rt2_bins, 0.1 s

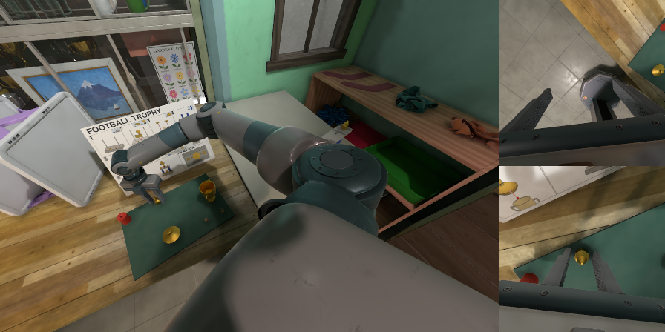R 655 -126 26, 0 0 -100, -79 -62 0, 45. L 410 367 395, 0 0 -100, 37 -93 0, 128. Base. Head -55 50. Camera 100 -62 707, 37 -53 -76, -82 -57 0

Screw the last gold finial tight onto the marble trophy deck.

0 128 128 128 127 129 128 245 128 128 128 128 128 128 0 128 128 128 128 128
